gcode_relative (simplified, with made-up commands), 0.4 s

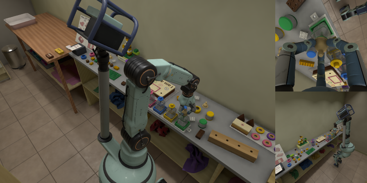R 317 -38 139, 3 0 -100, -50 86 -1, 29, tips 0 -22 147, 19 11 146, -20 11 147. Base. Camera -363 -451 1001, 46 58 -67, 76 -65 -5

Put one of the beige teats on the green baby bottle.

G91 G1 X-0.2 Y0.1 Z1.1 A0.0 B0.0 C0.0 S48.9
M100 (thumb) 0.0 -10.1 0.3
M100 (index) 10.3 6.0 -0.1
M100 (middle) -9.2 5.4 0.2
